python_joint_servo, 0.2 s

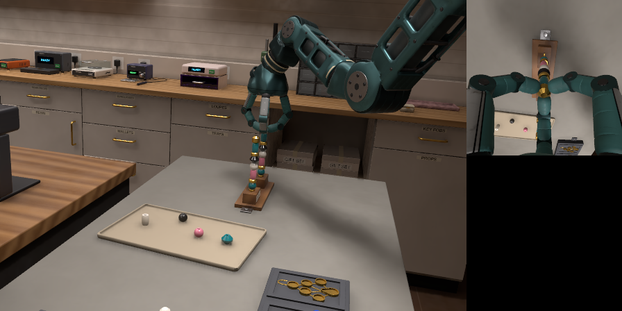R joints 59 32 83 15 -78 158, 374 -438 1020, 0 0 -100, -82 58 0, 13, tips 0 -15 136, 13 7 136, -13 8 136. Torso joints 811. Camera 377 664 1265, 6 -96 -27, -99 -8 6
arm.servo_j([1.033, 0.557, 1.440, 0.270, -1.355, 2.752])
arm.gripper.move(0.013)
arm.move_thumb(0.000, -0.015, 0.136)
arm.move_index(0.013, 0.007, 0.136)
arm.move_middle(-0.013, 0.008, 0.136)
torso.move(0.811)

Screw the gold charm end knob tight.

arm.servo_j([1.018, 0.546, 1.457, 0.201, -1.330, 2.855])
arm.gripper.move(0.000)
arm.move_thumb(0.000, -0.014, 0.136)
arm.move_index(0.010, 0.005, 0.135)
arm.move_middle(-0.011, 0.006, 0.135)
